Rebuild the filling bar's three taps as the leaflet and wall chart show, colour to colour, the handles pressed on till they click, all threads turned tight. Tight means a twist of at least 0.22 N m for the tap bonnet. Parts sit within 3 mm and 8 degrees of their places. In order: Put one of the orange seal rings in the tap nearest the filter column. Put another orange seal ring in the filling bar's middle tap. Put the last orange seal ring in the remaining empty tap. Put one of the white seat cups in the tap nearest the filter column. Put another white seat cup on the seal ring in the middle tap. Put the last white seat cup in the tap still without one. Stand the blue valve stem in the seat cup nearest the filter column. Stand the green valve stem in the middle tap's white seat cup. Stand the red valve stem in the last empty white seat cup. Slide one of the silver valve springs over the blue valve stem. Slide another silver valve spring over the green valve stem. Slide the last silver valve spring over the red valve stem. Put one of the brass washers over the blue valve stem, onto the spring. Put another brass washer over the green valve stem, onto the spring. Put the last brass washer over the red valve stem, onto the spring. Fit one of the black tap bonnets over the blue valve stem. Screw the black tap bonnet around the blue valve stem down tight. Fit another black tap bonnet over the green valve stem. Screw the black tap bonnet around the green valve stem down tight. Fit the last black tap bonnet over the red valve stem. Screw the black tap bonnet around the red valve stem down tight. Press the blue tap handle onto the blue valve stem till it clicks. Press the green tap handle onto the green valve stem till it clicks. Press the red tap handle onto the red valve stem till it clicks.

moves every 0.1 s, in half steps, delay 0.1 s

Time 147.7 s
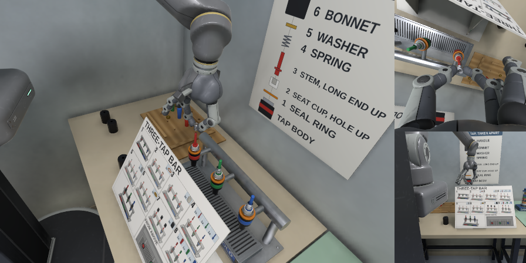C540 R508606384495600505425493566011t500481675i530601674m500516678r470601674e427489399

R500532500
R500532500
R500532500
R500532500
R500530500
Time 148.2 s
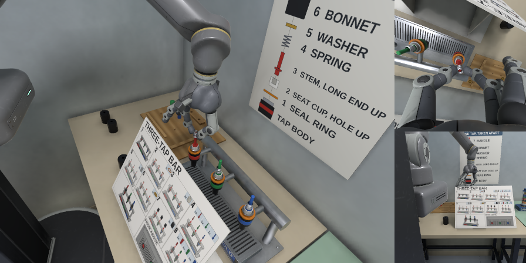C540 R508614385494600504425492566011t500481675i530601674m500516678r470601674e431493401

R498526500
R500520500
R500516500
hold
R500502500
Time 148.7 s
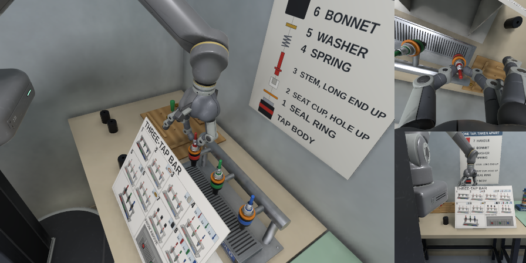C540 R508621385494600504425493566011t500481675i530601674m500516678r470601674e433496402

hold
hold
Rt500502500m500496499
Rt500501500m500499500
Rt500499500m500502500
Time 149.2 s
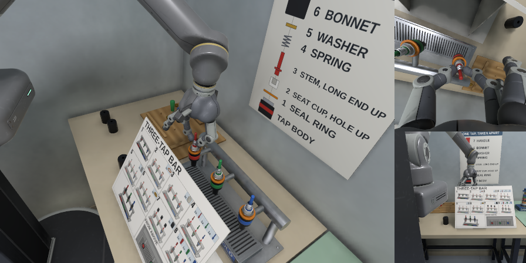C540 R508621385494600504425493566012t500481676i530601674m500516678r470601674e433496402

Rt500497500m500503500
Rt500496500m500504500
Rt500495500i500507496m500505500r500507496
Ri500515491r500515490
Rt500497500i500516490m500503500r500516489
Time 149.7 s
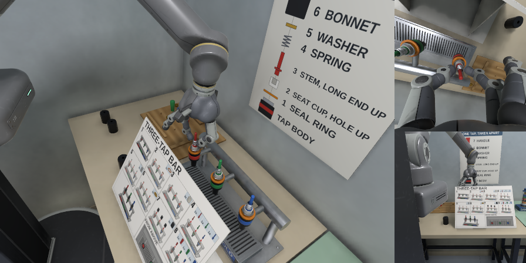C540 R508621385494600504425493566021t500477676i530605672m500521678r470604672e433496402

Ri500512491r500515489
Ri500507494r500510492
R500492500i500507494r500507494
R500480500i500506495r500504497
R500466500r500503498
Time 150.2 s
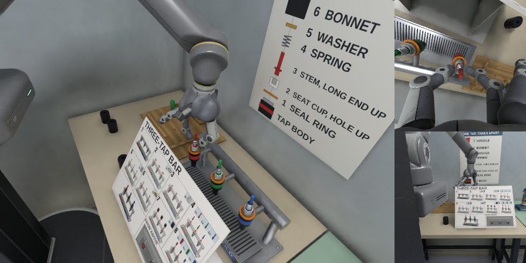C540 R508620385494600504425493566025t500475676i530622659m500523678r470622658e433496401

R500454500
R500454498
R498468498
R500482500
hold
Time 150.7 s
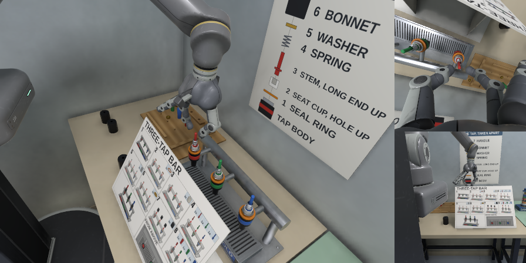C540 R508610385494600504425493566025t500475676i530625657m500523678r470625657e429491400

R500498500
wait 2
Rt500496501m500504501
Rt500480506m500520505
Rt500456506m500543505
R500500500t500442500m500552501
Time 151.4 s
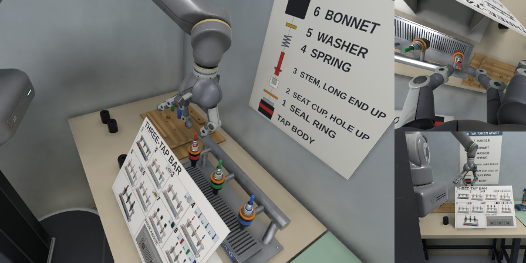C540 R508609385494600504425493566036t500470678i530625657m500529680r470625657e429491400

Rt500450495m500547495
Rt500469494m500529494
Rt500485495
hold
hold
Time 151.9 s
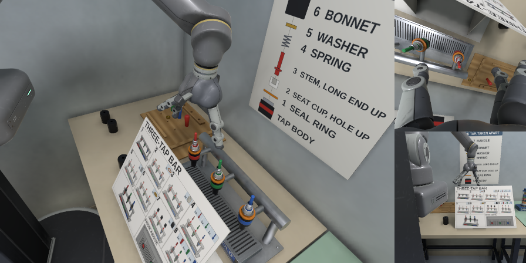C540 R508609385494600504425493566152t500410677i530625657m500588679r470625657e429491400

R505508516500496500500t500507499m500492500
R510520535500490500500t500511500m500488500
R518536555500480498500t500511499m500489499
R521548567500472498500t500509499m500490499
R520554565500468498500t500507499m500489499
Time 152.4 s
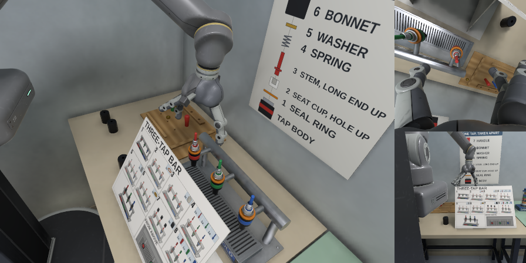C540 R510614392494600504420493559136t500418677i530625657m500578678r470625657e431494403

R518552563502464498500t500506500m500488500
R518548557502464498500t500506500m500487500
R518546555500466498500t500507500m500487501e519536513
R516546553500466498500t500508499m500487500e517536513
R516546551502466498500t500508499m500488500
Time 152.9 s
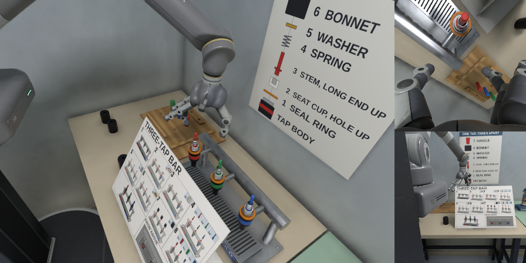C540 R515628409493600501405493530109t500428676i530625657m500560678r470625657e437506409

R516544551502466498500t500509500m500488497
R516544551502466498500t500509500m500488491
R516546553502464498500t500510500m500487486
R518550553500464498500t500510500m500488485
R518552555500466498500t500510500m500489490
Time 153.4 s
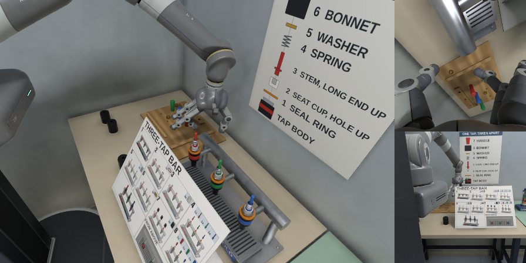C540 R520641424494600500400494495076t500440676i530625657m500540670r470625657e442518414

R518556559502466498500t500510498m500491496
R518558559502468498500t500512491m500496499
R518558557500472498500t500512487m500497500
R513548545500482498500t500512484
R508532528502490498500t500511489
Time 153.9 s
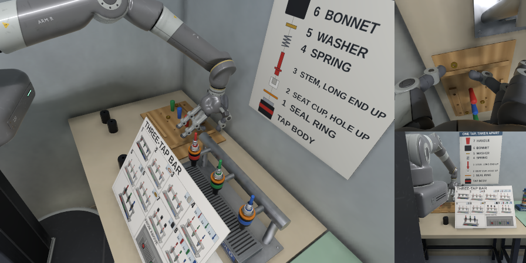C540 R525657439494600498407494464048t500457669i530625657m500528660r470625657e447538418

R503514512502496498500t500509494m500499500
R500504502t500505500
Rt500495505i500499501m500496499r500498501
Rt500494502i500500499m500499500r500500499
Rt500502499r500501499
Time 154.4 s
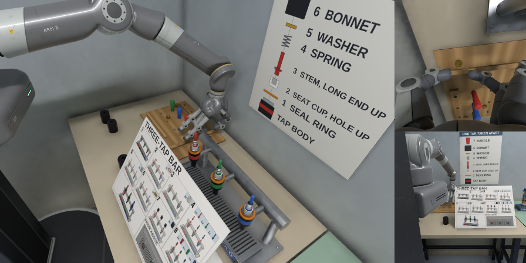C540 R526661443495600498408495460035t500468659i530625657m500526660r470624658e447543419

Rt500506497m500502500
Ri500503497
Ri500503497m500501500
R500502500i500503497
R502516500
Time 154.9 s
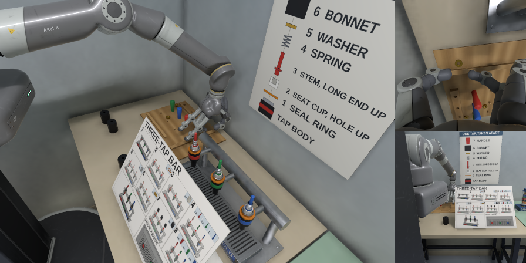C540 R526661443495600498408495460033t500470658i530620661m500527660r470625656e447543419

R502532500i500503497
R502542498i500506495
R500540500
R500532500
R500522500i500503497
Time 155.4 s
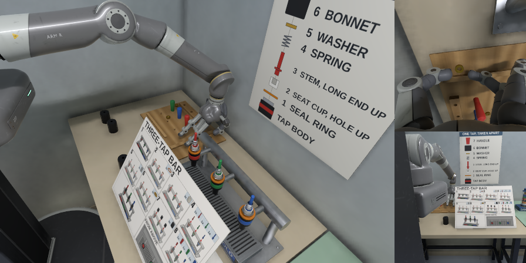C540 R526669443495600498408495460032t500471658i530622660m500527660r470625656e448551419

R500510500
Ri500501499
Ri500503497
Rt500504500i500503497m500496500
Rt500511500m500489500
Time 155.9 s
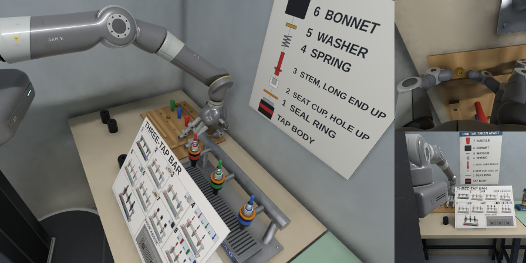C540 R526672443495600498408495460032t500471657i530622659m500527660r470625656e448553419

Rt500501500i500502498m500497499r500498502
Rt500502499i500498502m500496498r500493506
Rt500501499i500495504m500497498r500493506
Ri500493505r500492506
Rt500502500i500494505r500492506
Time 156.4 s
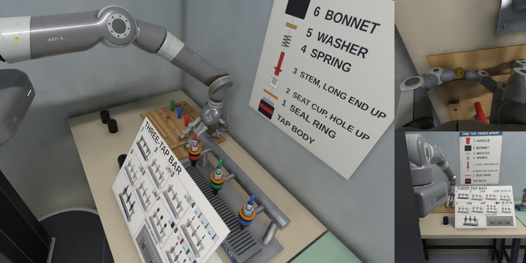C540 R526672443495600498408495460020t500477657i530619662m500519658r470620661e448553419

Rt500502500i500497502m500498500r500492506
Rt500502500r500492505
Rt500503500m500498500r500492505
Rm500498500r500492505
Rt500503500i500501499m500498500r500492505
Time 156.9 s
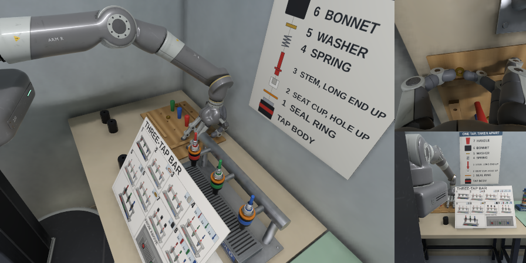C540 R526672443495600498408495460014t500479657i530610669m500516658r470609668e448553419

Ri500501499m500498500
Rt500502499m500498500
Rt500502499m500498500
R502504500t500502499m500498500
Rt500502500
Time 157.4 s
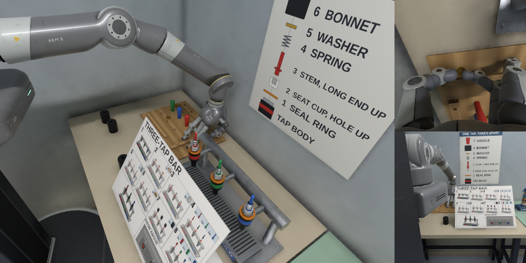C540 R526672443494600498408494460008t500482657i530608670m500513658r470606670e449553419

Rt500500501i500518486m500503502r500519486
Ri500520484r500521484
R502500500t500495501i500518484m500507502r500519484
R500488500t500488502i500506495m500515502r500506494
R500476500500500498500m500516501r500500499
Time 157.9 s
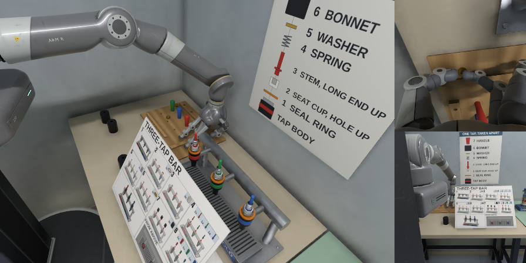C540 R526672443495600498408494460009t500482657i530624657m500515659r470625657e449553419

R498462498502502496500t500492501m500509501r500501499e490448503
R494454496504506494500t500496500m500502500e488432503
R492460497502506494500r500503497
R494472498500504496500r500505496
R498486500m500499500
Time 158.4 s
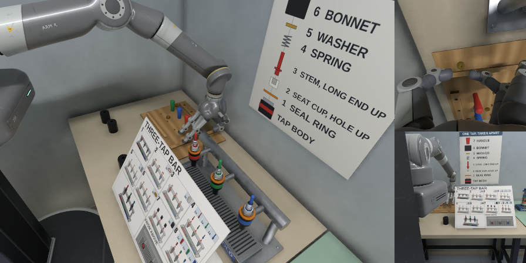C540 R525663442499600500407499463033t500472658i530625657m500528660r470621660e446540420

R500496500500500500500r500504497
Rr500501499
hold
hold
R500518496506494502500
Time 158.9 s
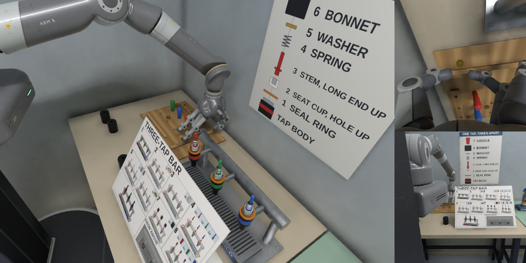C540 R525661443500600500407500464033t500471658i530625657m500527660r470624658e445538421

R500534496510490503500
R500544496508492503500
R500542500
R498534500500500500500
R500520500
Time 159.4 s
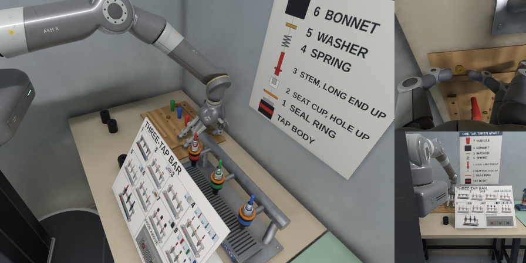C540 R525670442498600505409500459033t500471658i530625657m500527660r470623659e448544417

R500510500
hold
R500502500
Rt500504500m500496500
Rt500511500m500489500
Rt500501499i500499501m500497499r500501499
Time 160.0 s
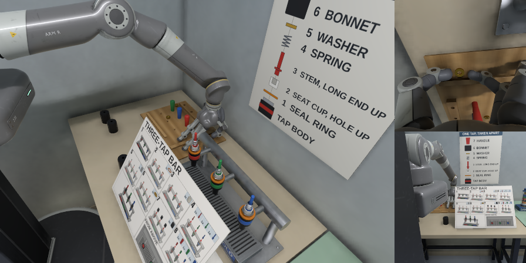C540 R525672442498600504409500459031t500472658i530625657m500526660r470623659e449546418

Rt500502498i500495504m500496498r500497502
Rt500502498i500492507m500497498r500494505
Rt500503499i500493506r500493505
Ri500492506r500495504
Rt500502500i500491507m500498500r500496503
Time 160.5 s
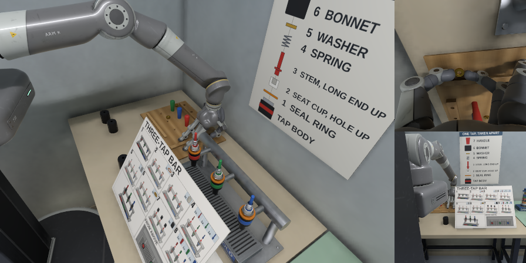C540 R525672442498600504409499459017t500478657i530621661m500518658r470616664e449546418

Rt500502500m500498500r500497502
Rt500502500i500492506r500497502
Rt500502500m500498500
Rt500502500i500494504m500498500
R500500500500500500500t500502500i500494504m500498500
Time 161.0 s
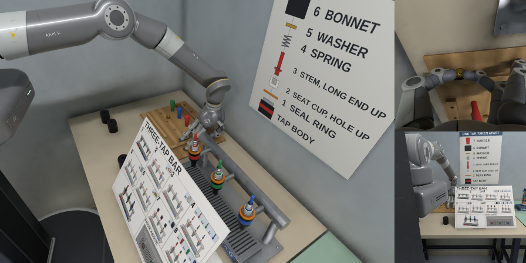C540 R524672442496600504409498459012t500480657i530616664m500515658r470612667e449547417

Rt500503500i500494505m500498500
Ri500493505m500498500
Rm500498500r500501499
Rt500502500i500496503m500498500
R502502502t500492501i500509493m500510502r500514489
